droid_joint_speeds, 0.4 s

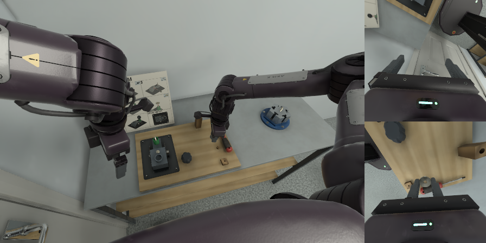R joints 93 51 -120 99 -62 -3 -116, 458 -276 128, 0 0 -100, 95 -31 0, 30. L joints 148 10 -125 123 -60 42 117, 353 100 374, -2 28 -96, -95 -30 -7, 110. Torso joints 847. Base. Head -17 52. Camera 126 -25 750, 58 -17 -79, -29 -96 0

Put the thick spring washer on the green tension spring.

[-0.06, -0.67, 0.25, -0.30, -0.18, 0.12, 0.41, 1.00, 0.00, 0.00, 0.01, 0.00, 0.00, 0.01, 0.01, 0.00, -0.001, 0.000, 0.000, 0.000, 0.00, 0.00]
